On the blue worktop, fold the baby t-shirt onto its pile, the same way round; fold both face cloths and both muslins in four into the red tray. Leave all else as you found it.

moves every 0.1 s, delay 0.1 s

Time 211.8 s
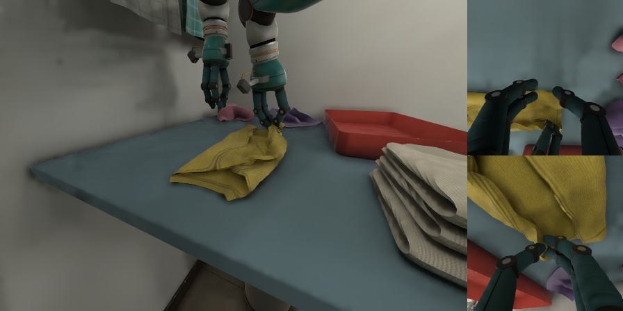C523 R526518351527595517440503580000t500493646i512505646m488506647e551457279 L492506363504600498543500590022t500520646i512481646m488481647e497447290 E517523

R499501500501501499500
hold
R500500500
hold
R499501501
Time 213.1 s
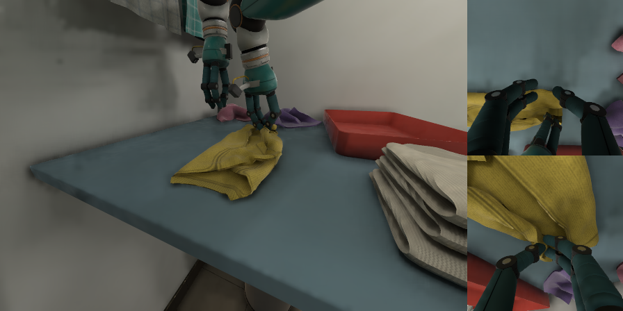C523 R522520353525595518441500581000t500493646i512505646m488506647e547459279 L492507363504600498543500590022t500520646i512481646m488481647e497447290 E517523

hold
R499500500501498503500
R497500500502496506500t500521487i500486492m500485492
R496500500501495507500t500500496i500504498m500503498
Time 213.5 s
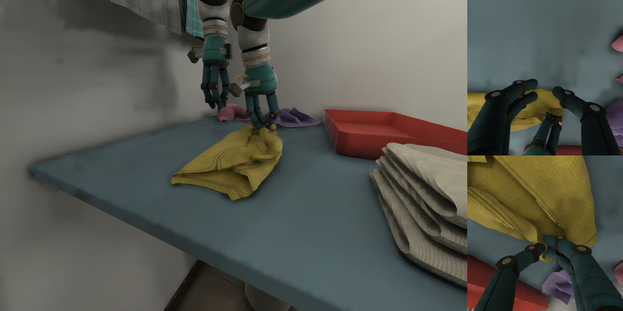C523 R521519353522595520439498580000t500493646i512505646m488506647e548459279 L492507363505600498543500590022t500520646i512481646m488481647e497447290 E517523

R495499500501494506500t500486499i500516500m500515500
R495499500501494505500t500483500i500518500m500517500
R495499500500494505500t500483501i500517501m500517501
R496500499500494505500t500492501i500508501m500508501
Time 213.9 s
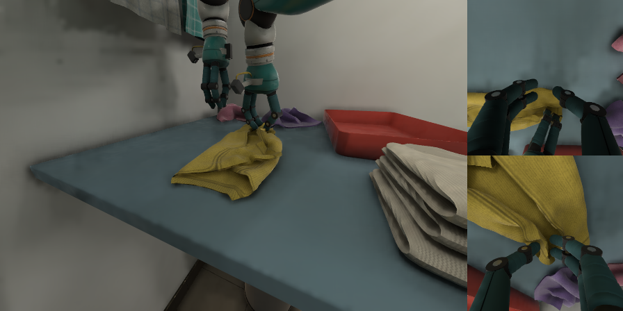C523 R519519353512597523433491574020t500481645i512518646m488518646e555458279 L492507363505600498543500590022t500520646i512481646m488481647e497447290 E517523

R496500499500493505500t500498501i500502501m500502501
R496500499500493505500t500501500m500499500
R496500499500494505500t500506499i500495499m500495499e508498499
R497500500500496503500t500511496i500491497m500491497
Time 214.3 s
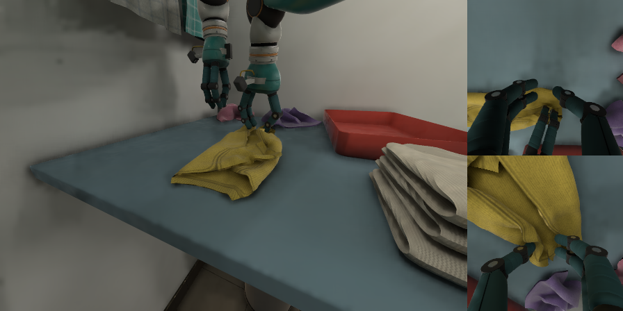C523 R517519353503597524427486567029t500476645i512523647m488522647e559459279 L492507363504600498543500590022t500520646i512481646m488481647e497447290 E517523

R499499500t500509497i500493498m500493498
Rt500504499i500497499m500496499
Rt500492503i500506502m500506502
Ri500506502
